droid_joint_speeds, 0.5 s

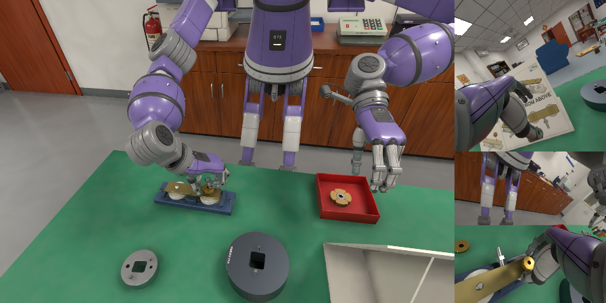R joints 81 15 -56 37 86 -96 -116, 523 -121 64, 0 0 -100, -66 75 -1, 35, tips 14 22 125, 24 72 126, 6 71 126, -10 40 65. L joints 90 59 -98 122 1 -71 103, 530 218 172, 42 2 -91, -88 -22 -41, 66, tips 15 -6 124, 24 -87 126, 6 -87 125, -10 -40 66. Torso joints 468. Base. Camera 912 40 534, -74 -20 -65, -22 97 -5

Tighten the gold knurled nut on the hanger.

[-0.02, 0.02, 0.02, 0.05, 0.00, 0.02, 0.06, 0.92, 0.001, 0.019, 0.000, 0.000, -0.024, 0.000, 0.000, -0.021, 0.000, 0.000, 0.000, 0.000, 0.00, 0.00, 0.00, 0.00, 0.00, 0.00, 0.00, 0.31, 0.000, 0.000, 0.000, 0.000, 0.000, 0.000, 0.000, 0.000, 0.000, 0.000, 0.000, 0.000, 0.000, 0.000, 0.000, 0.000]
